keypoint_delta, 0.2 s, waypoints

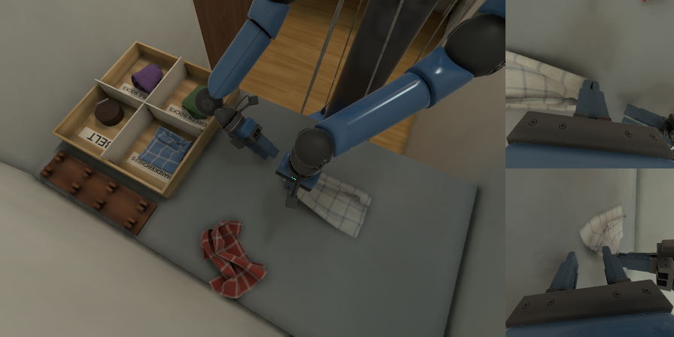R 19 674 320, 71 57 -41, 50 -82 -29, 43. L 74 661 218, -11 99 0, -86 -9 50, 2. Base. Camera 731, -4 93 37, 100 4 0

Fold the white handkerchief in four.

R500506496502499500502498500 L507489506493498498485499503 B500500500
